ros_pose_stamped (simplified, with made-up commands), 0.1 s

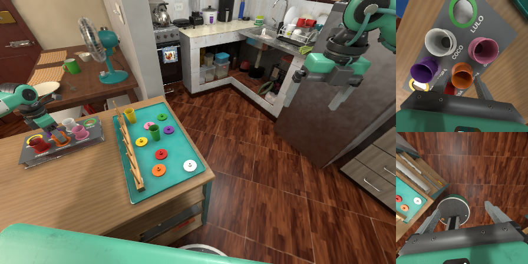R 521 -247 325, 0 0 -100, 0 -100 0, 110. L 508 673 76, -1 0 -100, -46 -89 1, 62. Base. Camera 134 12 579, 68 9 -72, 13 -99 0
right_pose: {position: {x: 0.5214, y: -0.2472, z: 0.3249}, orientation: {x: 1.000, y: 0.000, z: -0.001, w: 0.001}}
right_gripper: {position: 0.1100}
left_pose: {position: {x: 0.5078, y: 0.6727, z: 0.0764}, orientation: {x: 0.972, y: -0.236, z: -0.003, w: 0.002}}
left_gripper: {position: 0.0618}
base: {forward: 0.0000, left: 0.0000, turn_left: 0.000}

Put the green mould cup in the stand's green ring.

right_pose: {position: {x: 0.5215, y: -0.2469, z: 0.3249}, orientation: {x: 1.000, y: 0.000, z: -0.001, w: 0.000}}
left_pose: {position: {x: 0.5079, y: 0.6725, z: 0.0878}, orientation: {x: 0.972, y: -0.236, z: -0.003, w: 0.002}}
